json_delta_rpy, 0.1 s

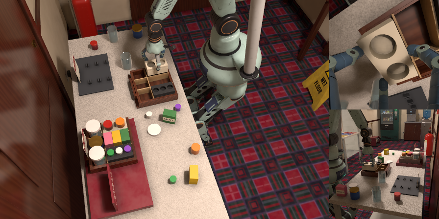R 313 10 105, 1 0 -100, 84 55 1, 77, tips 0 -45 146, 43 25 147, -39 22 146. Base. Camera 502 1058 1260, -12 -54 -83, -97 23 0

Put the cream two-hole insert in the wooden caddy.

{"arm": {"position": {"x": 1.1, "y": 1.5, "z": -2.3}, "grip": 0.44}}
